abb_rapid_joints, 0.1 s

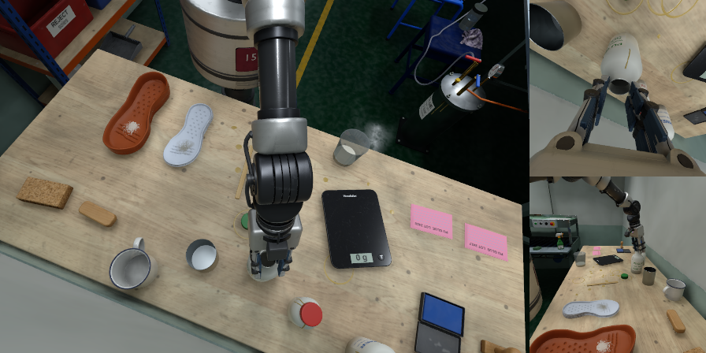R joints 18 65 55 0 39 1, 719 -227 1067, 33 -11 -94, 32 95 0, 36. Torso joints 245. Camera 746 -308 1650, -32 24 -92, 41 91 9
MoveAbsJ [18.2,65.3,55.2,-0.3,39.3,0.7], vmax, fine, tool0;
g_MoveTo 35.9;
Set_torso [244.8];

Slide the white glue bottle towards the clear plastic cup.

g_MoveTo 26.1;
